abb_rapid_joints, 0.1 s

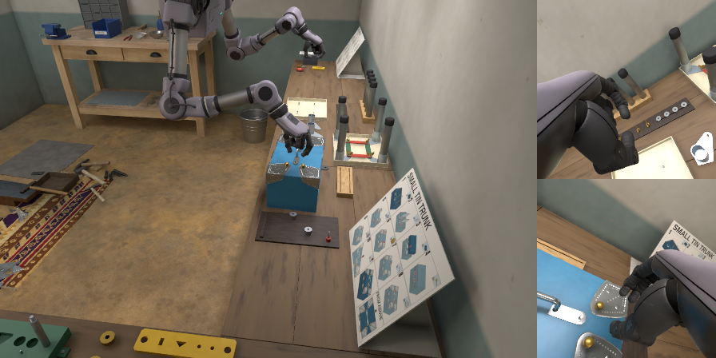R joints -9 24 116 9 -70 25, 438 -390 1021, 2 0 -100, 97 -24 2, 36, tips 15 21 125, 23 72 125, 5 72 125, -11 40 66, -27 38 60. L joints 0 27 127 18 -86 20, 461 359 1124, 5 0 -100, -100 -8 -5, 7, tips 15 -31 108, 22 -62 109, 5 -43 74, -11 -40 66, -27 -38 59. Torso joints 637. Base. Camera 493 -1489 1623, -12 83 -55, 99 14 0
T_ROB_R: MoveAbsJ [-9.3,24.2,116.4,8.9,-69.9,25.5], vmax, fine, tool0;
T_ROB_R: g_MoveTo 35.5;
T_ROB_R: Set_thumb [15.3,21.3,124.6];
T_ROB_R: Set_index [22.7,72.0,125.3];
T_ROB_R: Set_middle [5.0,71.6,125.5];
T_ROB_R: Set_ring [-11.3,39.9,66.2];
T_ROB_R: Set_little [-27.1,37.7,60.0];
T_ROB_L: MoveAbsJ [0.1,27.1,127.5,17.8,-85.5,20.1], vmax, fine, tool0;
T_ROB_L: g_MoveTo 7.2;
T_ROB_L: Set_thumb [15.2,-30.6,108.1];
T_ROB_L: Set_index [22.3,-62.4,109.4];
T_ROB_L: Set_middle [5.0,-43.2,74.0];
T_ROB_L: Set_ring [-11.3,-40.3,65.8];
T_ROB_L: Set_little [-27.1,-37.9,59.4];
Set_torso [637.0];
Set_base [0.0,0.0,0.0];

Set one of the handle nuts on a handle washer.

T_ROB_R: MoveAbsJ [-7.2,29.9,108.8,12.0,-65.2,29.7], vmax, fine, tool0;
T_ROB_R: g_MoveTo 35.4;
T_ROB_R: Set_thumb [15.4,21.2,124.6];
T_ROB_R: Set_index [22.9,72.0,125.4];
T_ROB_R: Set_ring [-11.3,39.7,66.5];
T_ROB_R: Set_little [-27.1,37.7,60.2];
T_ROB_L: MoveAbsJ [0.1,27.1,127.4,17.7,-85.6,20.1], vmax, fine, tool0;
T_ROB_L: g_MoveTo 7.4;
T_ROB_L: Set_thumb [15.3,-31.3,108.1];
T_ROB_L: Set_index [22.5,-62.6,109.4];
T_ROB_L: Set_middle [5.0,-43.5,73.5];
T_ROB_L: Set_ring [-11.5,-40.2,65.3];
T_ROB_L: Set_little [-27.2,-37.9,59.5];
